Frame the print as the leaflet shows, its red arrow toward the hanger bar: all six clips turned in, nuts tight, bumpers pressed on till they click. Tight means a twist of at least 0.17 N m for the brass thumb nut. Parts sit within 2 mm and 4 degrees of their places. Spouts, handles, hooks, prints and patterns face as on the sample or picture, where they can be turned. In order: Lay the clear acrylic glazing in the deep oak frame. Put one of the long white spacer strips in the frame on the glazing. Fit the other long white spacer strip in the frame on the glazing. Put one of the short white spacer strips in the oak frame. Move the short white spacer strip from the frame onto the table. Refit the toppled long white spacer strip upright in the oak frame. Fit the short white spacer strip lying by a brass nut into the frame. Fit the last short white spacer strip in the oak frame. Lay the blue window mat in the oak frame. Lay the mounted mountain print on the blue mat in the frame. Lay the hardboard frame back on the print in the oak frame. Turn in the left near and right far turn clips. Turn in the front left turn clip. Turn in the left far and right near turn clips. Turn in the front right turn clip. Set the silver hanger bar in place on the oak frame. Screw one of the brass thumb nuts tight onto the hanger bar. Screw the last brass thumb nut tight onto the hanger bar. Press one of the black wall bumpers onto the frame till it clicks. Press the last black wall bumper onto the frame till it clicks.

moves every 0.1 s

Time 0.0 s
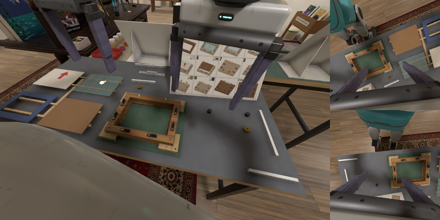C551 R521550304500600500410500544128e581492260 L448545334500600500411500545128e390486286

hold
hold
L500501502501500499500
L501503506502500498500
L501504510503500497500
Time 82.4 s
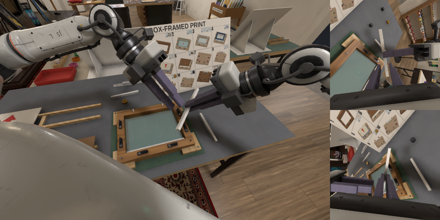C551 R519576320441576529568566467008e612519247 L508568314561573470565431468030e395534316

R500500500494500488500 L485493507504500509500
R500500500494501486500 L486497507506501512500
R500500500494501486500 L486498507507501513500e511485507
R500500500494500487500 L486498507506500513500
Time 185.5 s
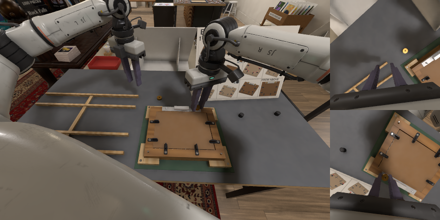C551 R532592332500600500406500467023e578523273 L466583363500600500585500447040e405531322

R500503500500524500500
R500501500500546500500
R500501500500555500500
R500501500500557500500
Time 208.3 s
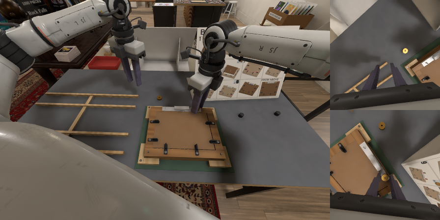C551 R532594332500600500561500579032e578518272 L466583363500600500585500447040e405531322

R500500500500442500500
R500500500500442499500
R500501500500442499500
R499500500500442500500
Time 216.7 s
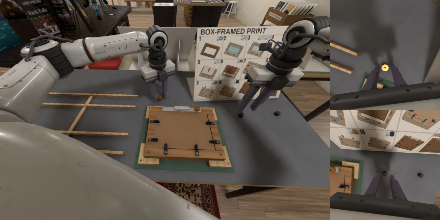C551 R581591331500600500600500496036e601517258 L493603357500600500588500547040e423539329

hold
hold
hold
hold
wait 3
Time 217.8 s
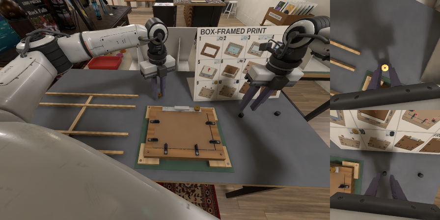C551 R581591330500600500600500496036e601517258 L493596357500600500588500547023e423535329

L503469491500492500500
L506476482500482500500
L511486470500471500500
L513496461499462501500
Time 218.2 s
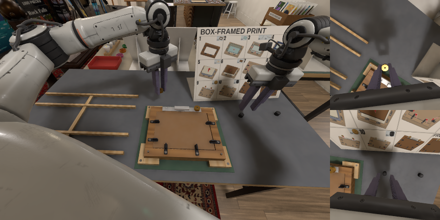C551 R582591330500600500600500496036e601517258 L496586349500600501572499569023e424531330

L513501460499461501500
L512503464499466500500
L508507477499477500500
L504509489499489500500
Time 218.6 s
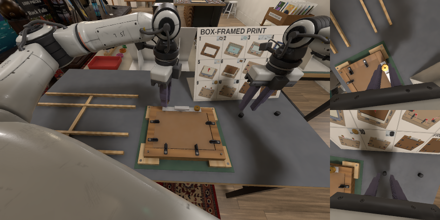C551 R581591331500600500600500496036e601517258 L500587334499600501532500595023e427532330

L501508496499496500500
L500505499
hold
L500501501
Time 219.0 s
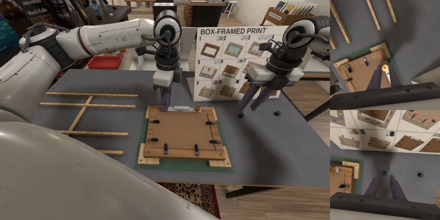C551 R581591331500600500600500496036e601517258 L501590333499600500528501596023e427533330

hold
L500500500
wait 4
L501501500
L502502500501501499500
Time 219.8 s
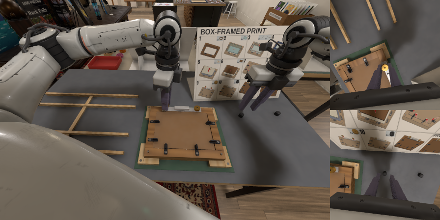C551 R581591330500600500600500496036e601517258 L501590333499600500528500596023e427533330

L501503500501502499500
L500503500500504500500
L500504501499506500500
L501503500500506500500
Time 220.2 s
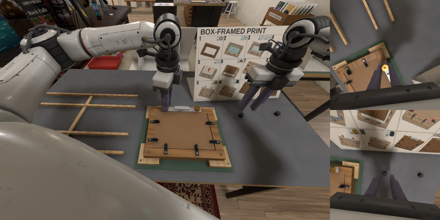C551 R581591330500600500600500496036e601517258 L501591333500600500534500594023e427534330

L500502500500505500500
L500501500500504500500
hold
hold
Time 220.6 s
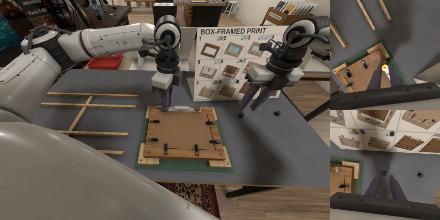C551 R581591330500600500600500496036e601517258 L501592333500600500539500592023e427534330

L500502500
L500503500500504500504
L500502500500524500500e499498500
L500501500500545500500
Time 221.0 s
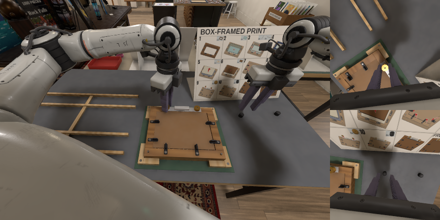C551 R581591331500600500600500496036e601517258 L501593333500600500553500585023e427534330

L500501500500555500500
L500501500500557500500
L500501500500557500500
L500501500500557499500
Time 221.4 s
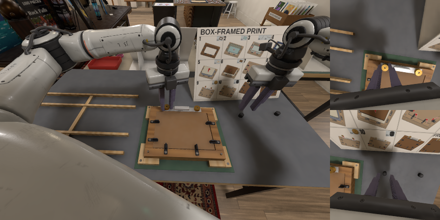C551 R581591331500600500600500496036e601517258 L501593333500600500599500516023e427535330

L500501500500557499500
L500501500500557500500e499499500
L500501500500557500500
L500501500500557500500
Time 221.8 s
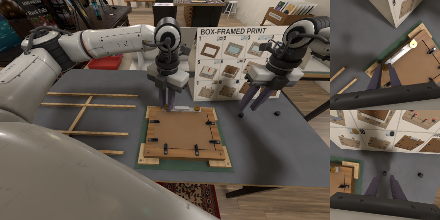C551 R581591331500600500600500496036e601517258 L501593333500600500575500434023e427535330

L500501500500557500500
L500501500500558500500
L500501500500558500500e500498500
L501501500499557500500
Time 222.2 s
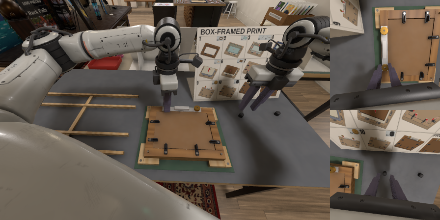C551 R581591331500600500600500496036e601517258 L501593333500600501497501400023e427535330

L500501500499557500500
L500500500500557500500
L500500500500557500500
L501500499499557500500
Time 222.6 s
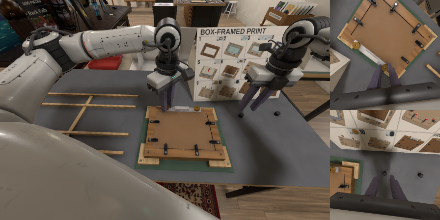C551 R581591330500600500600500496036e601517258 L501593333500600501422500438022e427535330

L501500499500557500504
L500500499500557500500e499498500
L500500499499557500500
L500500499499557500500
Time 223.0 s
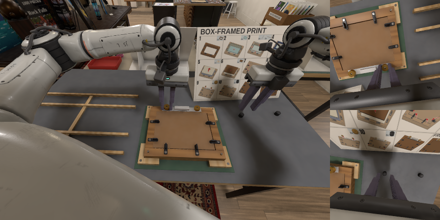C551 R581591330500600500600500496036e601517258 L501593333500600501402500520022e427535330

L500500499500557500500
L500500499500558500500
L500500499499558500500
L500500499499553500500e499498500
